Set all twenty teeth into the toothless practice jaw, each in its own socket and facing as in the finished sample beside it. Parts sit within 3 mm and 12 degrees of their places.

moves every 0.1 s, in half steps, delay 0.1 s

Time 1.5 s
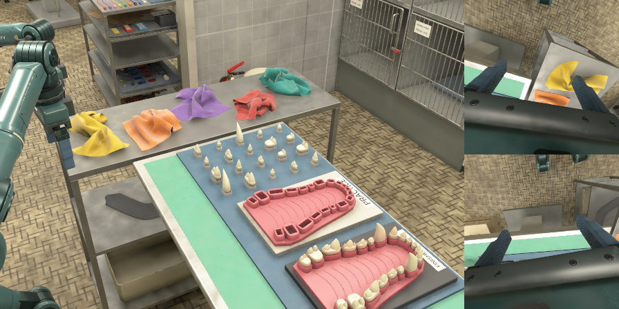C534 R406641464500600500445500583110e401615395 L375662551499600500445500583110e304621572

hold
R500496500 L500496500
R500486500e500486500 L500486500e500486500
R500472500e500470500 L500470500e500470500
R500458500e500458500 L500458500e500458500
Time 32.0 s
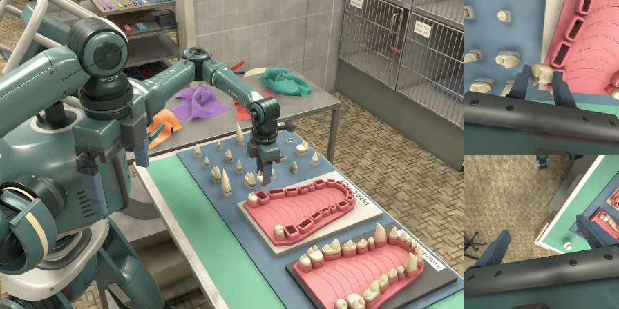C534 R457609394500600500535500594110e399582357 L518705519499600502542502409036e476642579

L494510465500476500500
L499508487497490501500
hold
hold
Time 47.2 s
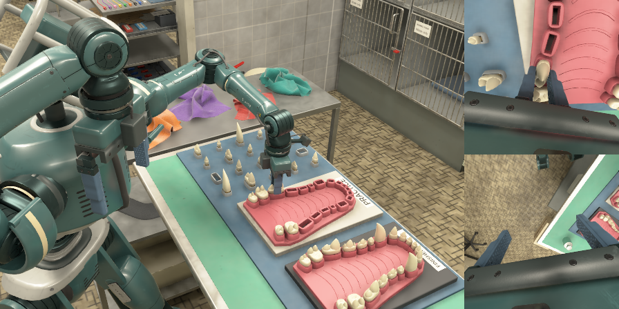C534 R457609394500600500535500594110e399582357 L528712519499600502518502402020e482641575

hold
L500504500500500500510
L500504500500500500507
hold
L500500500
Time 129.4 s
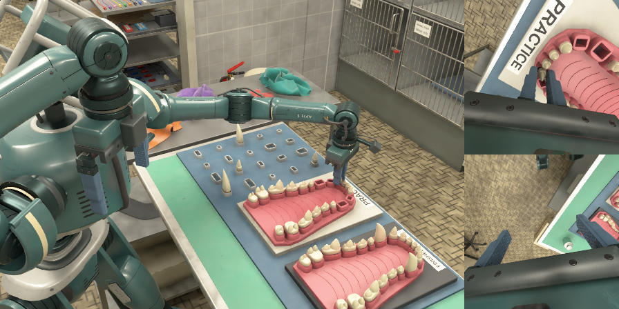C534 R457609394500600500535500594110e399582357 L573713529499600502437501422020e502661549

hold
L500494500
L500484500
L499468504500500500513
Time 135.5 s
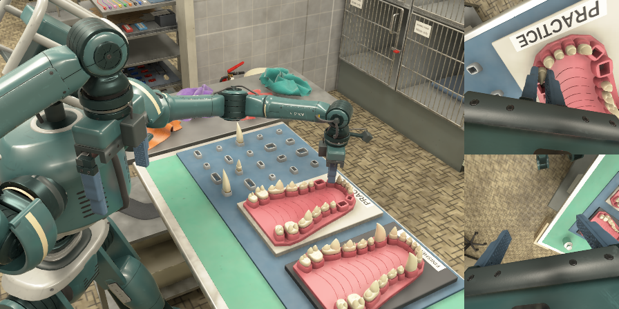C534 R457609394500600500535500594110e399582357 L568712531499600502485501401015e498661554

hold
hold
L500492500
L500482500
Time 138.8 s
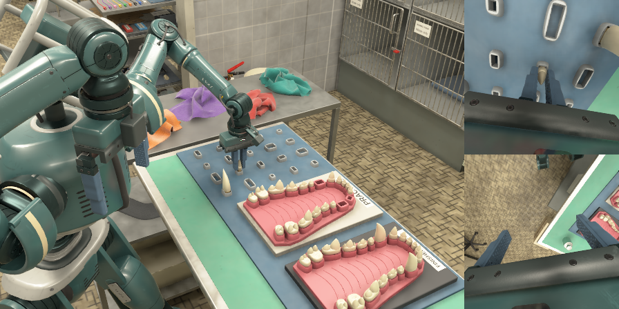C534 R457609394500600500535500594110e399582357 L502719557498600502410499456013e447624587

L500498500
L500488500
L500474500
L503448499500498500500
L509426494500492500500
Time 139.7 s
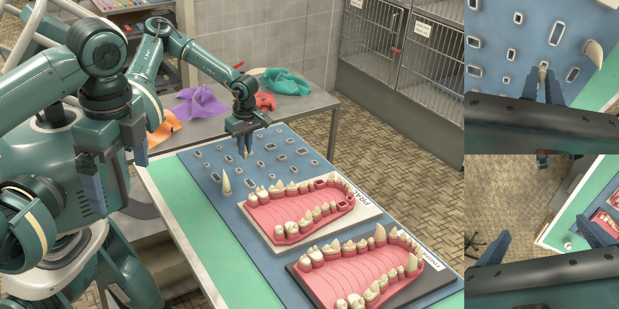C534 R457609394500600500535500594110e399582357 L510701552499600502423500436013e451627587

L603502436500416500500
L604502437500414500500
L606500438501412498500
L606500438501412498500e601586430
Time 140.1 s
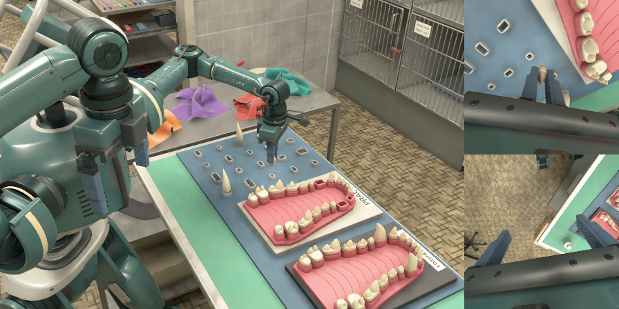C534 R457609394500600500535500594110e399582357 L532701539498600501473500404013e474650580

L604502437501414498500
L606500438502416497500
L606502438502414497500
L605500440501414498500
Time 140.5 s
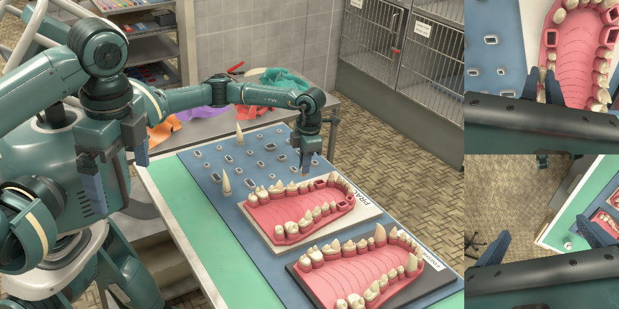C534 R457609394500600500535500594110e399582357 L553702526498600501535502406013e494661561

L601500442501416498500
L596502446503422499500
L575508459504440498500
L551514474502460497500
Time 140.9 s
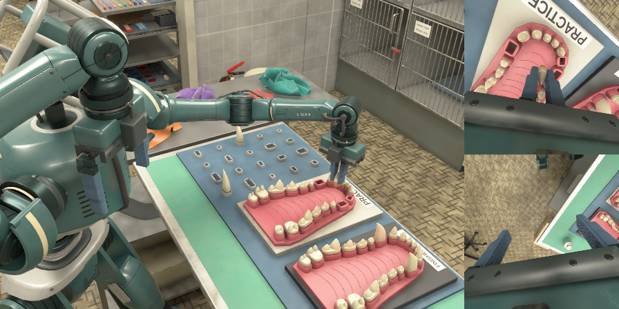C534 R457609394500600500535500594110e399582357 L573702513496600501581504441013e507660538

L527522492501480496500
L510524499
L503518502
L502506501500500500500
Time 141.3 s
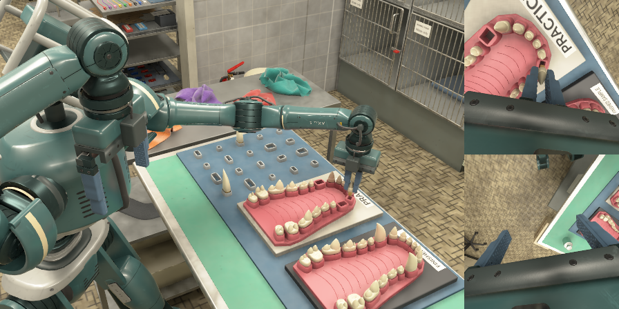C534 R457609394500600500535500594110e399582357 L578707511498600501588502452013e508660534

hold
hold
L500502500
L500506500
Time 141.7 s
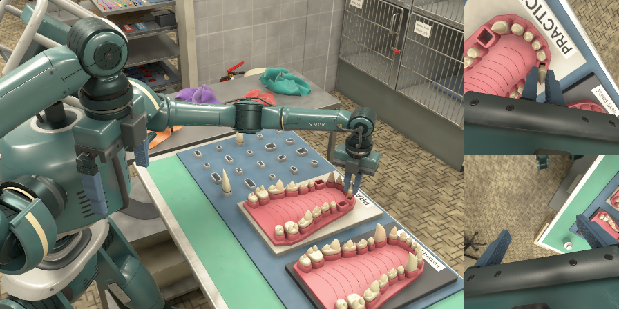C534 R457609394500600500535500594110e399582357 L578707511498600501588503452013e508660533

L500514500
L500520500
L500522500
L500520500
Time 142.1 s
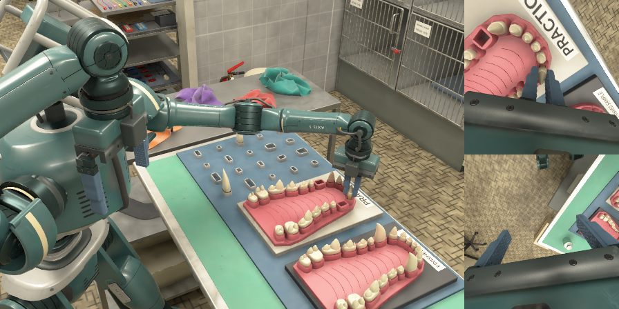C534 R457609394500600500535500594110e399582357 L578711511498600501588503452013e508661533

L500512500
hold
L500500500
hold
L500500500499498497510
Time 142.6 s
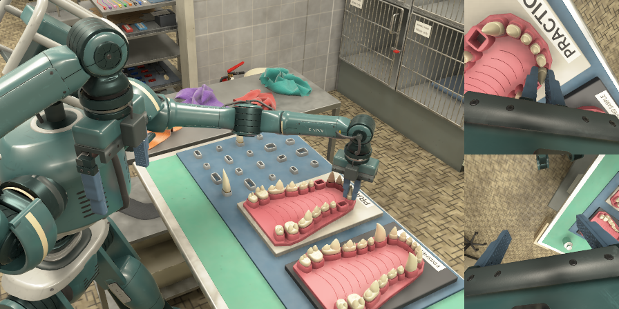C534 R457609394500600500535500594110e399582357 L578712511498600501588503452013e508662533

L500500500501498498507
L499500502500500500500
L500500500
L500498500
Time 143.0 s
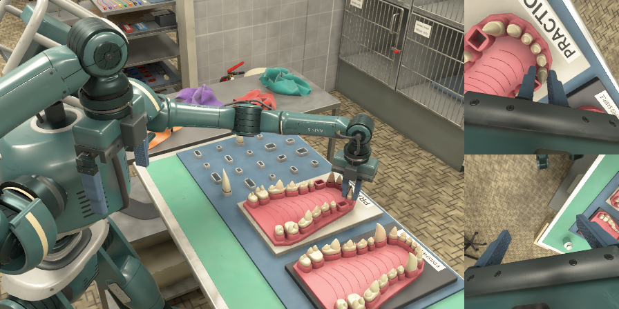C534 R457609394500600500535500594110e399582357 L578712511498600501588502452020e508662534

L500488500
L500472500
L499450502
L494436501500504500516
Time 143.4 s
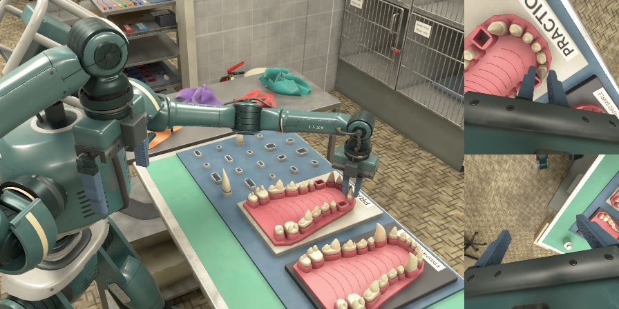C534 R457609394500600500535500594110e399582357 L578707511499600501588502452020e508660534

L472452506500520500500
L447476511500540500500
L418494522500560500500
L397498525500576500500
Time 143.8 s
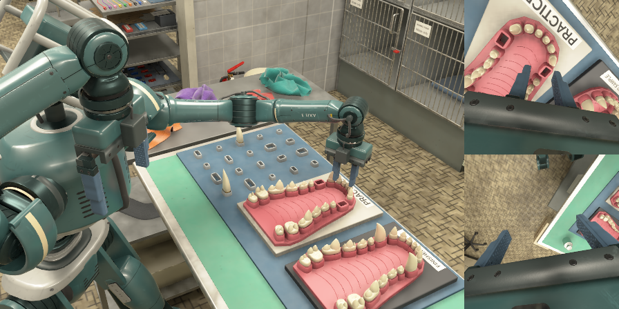C534 R457609394500600500535500594110e399582357 L568700514499600501573501431036e503661546

L381502527499586502500
L377502526501590503500
L379502527501590503500
L379502527501588503500
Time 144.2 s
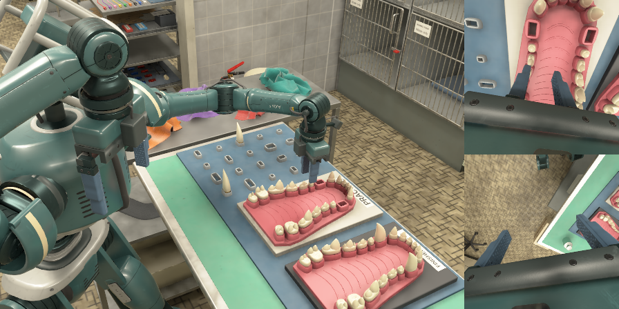C534 R457609394500600500535500594110e399582357 L544700519500600502518502402036e489659567

L379502527499588502500
L379500527499588502500
L379500527501588503500
L379502527501588503500
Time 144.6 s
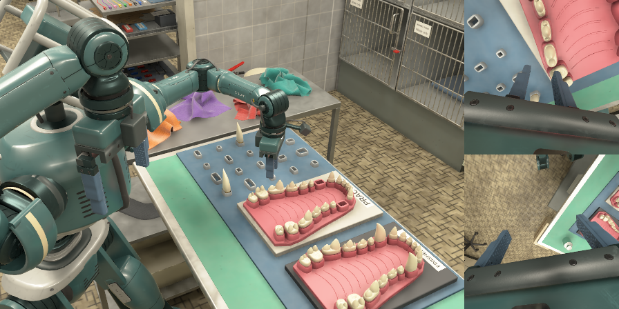C534 R457609394500600500535500594110e399582357 L519699525500600502456502410036e471646582

L380508529501586503500
L389518527501582503500
L415544520499564502500
L445564514499542502500
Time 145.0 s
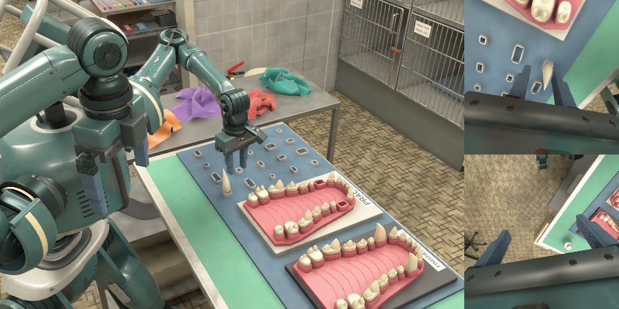C534 R457609394500600500535500594110e399582357 L496704530500600502415501448036e453627587

L471558507499520502500
L491538503
L499518502
L500506500500500500500
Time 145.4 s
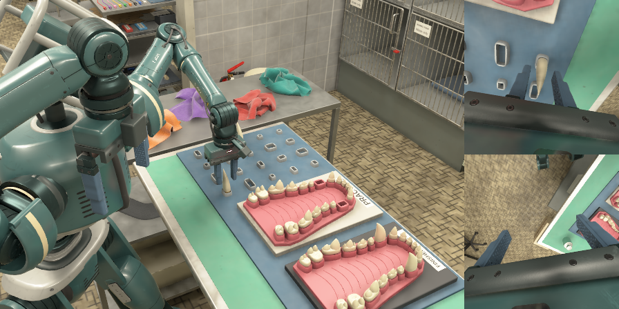C534 R457609394500600500535500594110e399582357 L493713532500600502410500456036e453627587

hold
hold
L500510500
L501522498
L501528498
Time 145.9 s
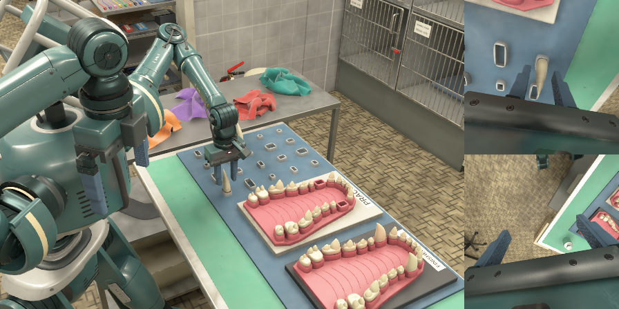C534 R457609394500600500535500594110e399582357 L493714532500600502410501456036e454628587

L502524501
L500516500
L500506500500500500464
L500502500
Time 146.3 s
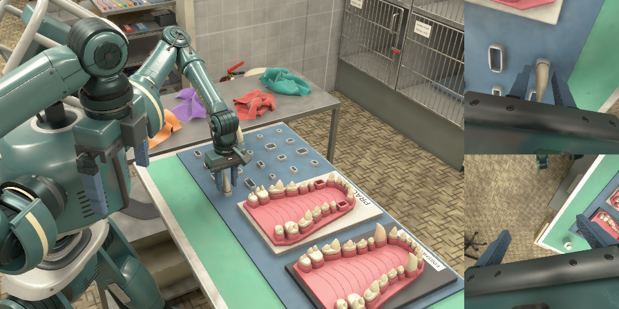C534 R457609394500600500535500594110e399582357 L493718531500600502410501456036e456630586

hold
hold
hold
hold
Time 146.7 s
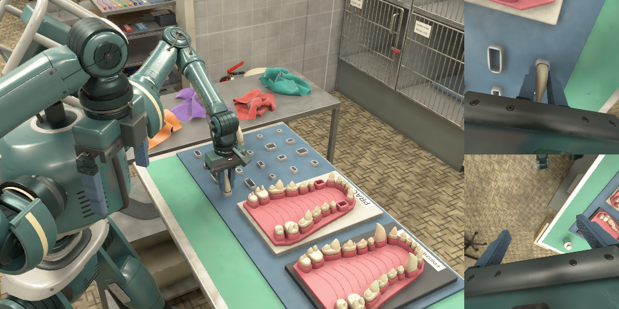C534 R457609394500600500535500594110e399582357 L493719532500600502410500456018e456629586

L500498500
L500490500
L500476500
L504450498500498500500
L513426494500492500500
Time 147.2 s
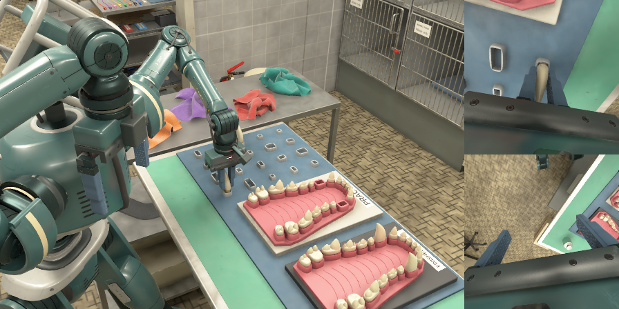C534 R457609394500600500535500594110e399582357 L493715532500600502410500456018e454627586

L540412486500476500500
L572412478500458500500
L603414468499442502500
L622420461499430502500
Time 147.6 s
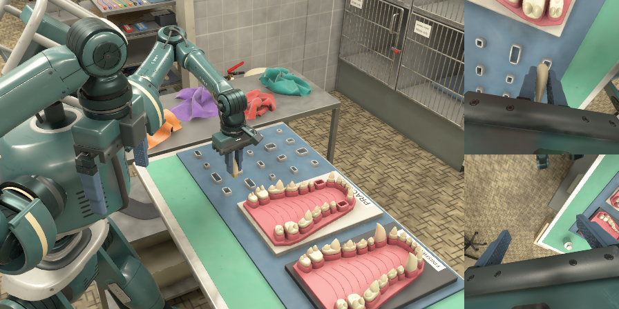C534 R457609394500600500535500594110e399582357 L504697528500600502422501437018e461636586

L630442456500424500500e635620431
L631468455502422501500e627590414
L632488453503424499500e610546410
L632500453501424498500e595508412
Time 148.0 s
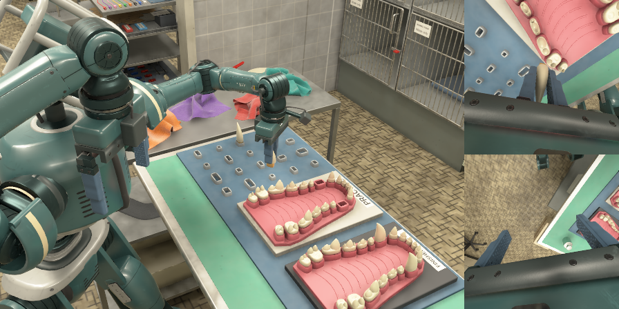C534 R457609394500600500535500594110e399583357 L530686519498600501465500406018e487655570

L634506454501422498500e580484416
L632512456501422498500e576480407
L626534459502428497500
L613560464502436497500
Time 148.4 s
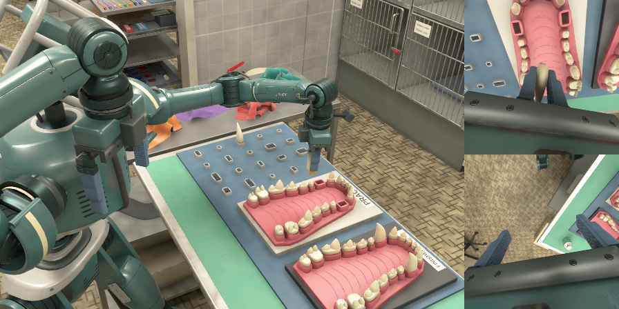C534 R457609394500600500535500594110e399582357 L557688510497600501519501402018e503652551

L579580475504452498500
L546584485501472498500
L521566494501488498500
L507542500
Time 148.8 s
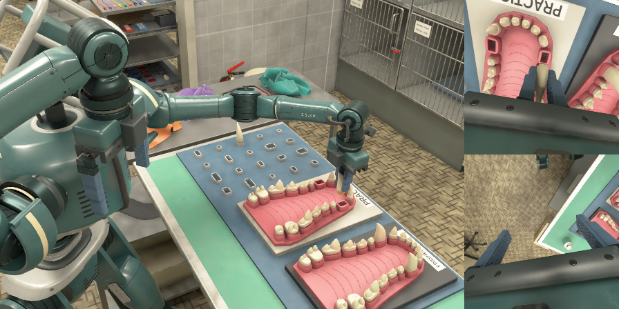C534 R457609394500600500535500594110e399582357 L571703505497600501547502412018e507657540

L502520501
L500508500
hold
hold
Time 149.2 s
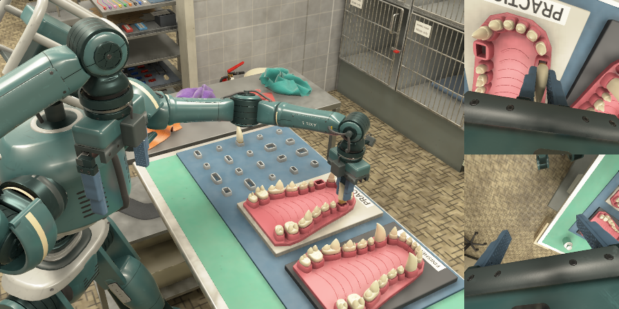C534 R457609394500600500535500594110e399582357 L572707505498600502547502412018e507658539

L501504498501500498500
L501508498
L500514500
L500520500
L500522500
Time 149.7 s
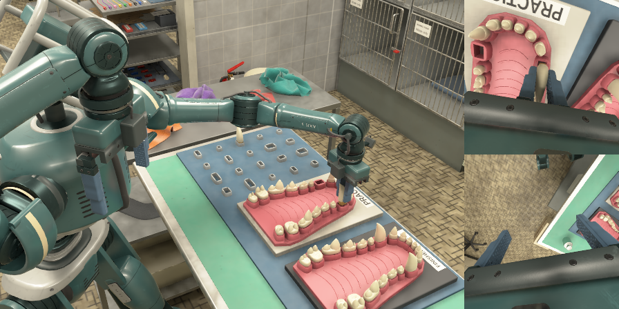C534 R457609394500600500535500594110e399582357 L572709505499600502547502412018e507659539

L500520500
L500512500498500499500
hold
hold
